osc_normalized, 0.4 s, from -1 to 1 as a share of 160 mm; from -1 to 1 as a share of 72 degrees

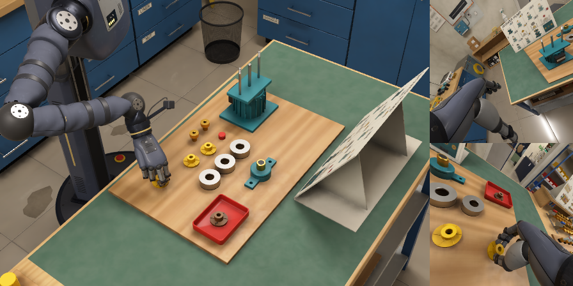R 396 -386 36, 0 0 -100, 71 -70 0, 18, tips 15 29 124, 24 62 126, 7 62 125, -10 40 66, -21 39 60. L 392 328 331, 0 0 -100, -99 17 0, 96, tips 15 12 123, 21 -106 124, 4 -106 125, -13 -107 122, -28 -104 102. Base. Camera 908 -1399 1261, -23 68 -70, 96 29 -3

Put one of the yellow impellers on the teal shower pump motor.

[0.000, 0.000, 0.000, 0.000, 0.000, 0.000, 0.98, 0.005, 0.046, -0.017, -0.006, -0.007, -0.011, -0.003, -0.008, -0.012, 0.000, 0.001, -0.019, 0.003, -0.002, -0.017, 0.000, 0.000, 0.000, 0.000, 0.000, 0.000, -1.00, 0.000, 0.000, 0.000, 0.000, 0.000, 0.000, 0.000, 0.000, 0.000, 0.000, 0.000, 0.000, 0.000, 0.000, 0.000, 0.000, 0.000, 0.000]
